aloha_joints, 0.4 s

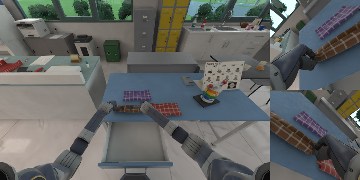R joints 14 38 -63 61 3 -52 51, 606 -57 851, 7 0 -100, 100 0 7, 0, tips 15 49 120, 16 61 126, 3 57 125, -13 52 122, -28 54 110. L joints 28 29 -51 68 6 -48 25, 605 173 851, 8 0 -100, -100 0 -8, 0, tips 21 -50 119, 19 -62 126, 5 -58 125, -12 -53 122, -27 -55 109. Torso joints 697. Base. Head 0 44. Camera 116 1 1562, 72 0 -70, 0 -100 0
[0.494, 0.501, -0.895, 1.179, 0.098, -0.834, 0.434, 0.00, 0.021, -0.050, 0.119, 0.019, -0.062, 0.126, 0.005, -0.058, 0.125, -0.012, -0.053, 0.122, -0.027, -0.055, 0.109, 0.236, 0.665, -1.105, 1.067, 0.047, -0.910, 0.897, 0.00, 0.015, 0.049, 0.120, 0.016, 0.061, 0.126, 0.003, 0.057, 0.125, -0.013, 0.052, 0.122, -0.028, 0.054, 0.110, 0.697, 0.000, 0.000, 0.000, 0.001, 0.769]

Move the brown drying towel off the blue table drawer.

[0.456, 0.610, -0.858, 1.231, 0.202, -1.033, 0.404, 0.00, 0.020, -0.072, 0.106, 0.020, -0.037, 0.116, 0.005, -0.048, 0.120, -0.012, -0.053, 0.122, -0.027, -0.055, 0.109, 0.224, 0.752, -1.053, 1.130, 0.181, -1.066, 0.801, 0.00, 0.019, 0.073, 0.106, 0.020, 0.037, 0.116, 0.004, 0.047, 0.120, -0.013, 0.052, 0.122, -0.028, 0.054, 0.110, 0.697, 0.000, 0.000, 0.000, 0.001, 0.769]
